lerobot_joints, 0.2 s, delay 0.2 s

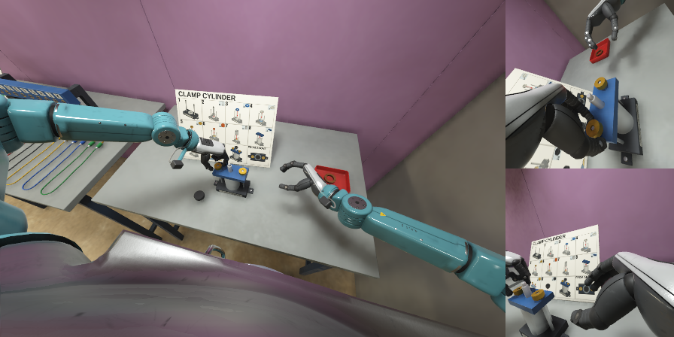R joints 44 43 -83 106 -34 -14 148, 426 -7 154, 2 87 -50, 98 9 19, 46, tips 15 17 125, 21 77 125, 4 77 125. L joints 89 63 -115 110 79 -28 -2, 425 232 141, 0 1 -100, -61 79 1, 19, tips 15 -23 124, 15 -71 125, 6 -43 74. Torso joints 437. Base. Head 14 54. Camera 102 18 634, 57 14 -81, 25 -97 0
{"right_j1.pos": 43.9, "right_j2.pos": 43.0, "right_j3.pos": -82.6, "right_j4.pos": 105.6, "right_j5.pos": -34.5, "right_j6.pos": -14.3, "right_j7.pos": 148.3, "right_grip.pos": 48, "right_thumb_x.pos": 14.9, "right_thumb_y.pos": 16.5, "right_thumb_z.pos": 124.6, "right_index_x.pos": 21.1, "right_index_y.pos": 76.9, "right_index_z.pos": 125.3, "right_middle_x.pos": 4.3, "right_middle_y.pos": 77.4, "right_middle_z.pos": 125.0, "left_j1.pos": 89.0, "left_j2.pos": 62.8, "left_j3.pos": -115.4, "left_j4.pos": 110.4, "left_j5.pos": 79.0, "left_j6.pos": -27.5, "left_j7.pos": -2.4, "left_grip.pos": 20, "left_thumb_x.pos": 15.5, "left_thumb_y.pos": -23.0, "left_thumb_z.pos": 124.3, "left_index_x.pos": 15.2, "left_index_y.pos": -70.6, "left_index_z.pos": 125.5, "left_middle_x.pos": 6.1, "left_middle_y.pos": -42.9, "left_middle_z.pos": 73.7, "t1.pos": 437.3, "forward.pos": 0.0, "left.pos": 0.0, "turn_left.pos": 0.0, "pan.pos": 14.3, "tilt.pos": 54.3}

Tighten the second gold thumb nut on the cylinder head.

{"right_j1.pos": 43.9, "right_j2.pos": 43.0, "right_j3.pos": -82.6, "right_j4.pos": 105.5, "right_j5.pos": -34.5, "right_j6.pos": -14.2, "right_j7.pos": 148.3, "right_grip.pos": 48, "right_thumb_x.pos": 15.0, "right_thumb_y.pos": 15.8, "right_thumb_z.pos": 124.6, "right_index_x.pos": 21.1, "right_index_y.pos": 76.9, "right_index_z.pos": 125.3, "right_middle_x.pos": 4.4, "right_middle_y.pos": 77.5, "right_middle_z.pos": 124.9, "left_j1.pos": 66.8, "left_j2.pos": 63.4, "left_j3.pos": -91.3, "left_j4.pos": 121.4, "left_j5.pos": 35.7, "left_j6.pos": -51.7, "left_j7.pos": 57.6, "left_grip.pos": 19, "left_thumb_x.pos": 15.7, "left_thumb_y.pos": -23.2, "left_thumb_z.pos": 124.3, "left_index_x.pos": 15.1, "left_index_y.pos": -70.2, "left_index_z.pos": 125.5, "left_middle_x.pos": 6.0, "left_middle_y.pos": -43.1, "left_middle_z.pos": 74.0, "t1.pos": 437.4, "forward.pos": 0.0, "left.pos": 0.0, "turn_left.pos": 0.0, "pan.pos": 14.3, "tilt.pos": 54.3}
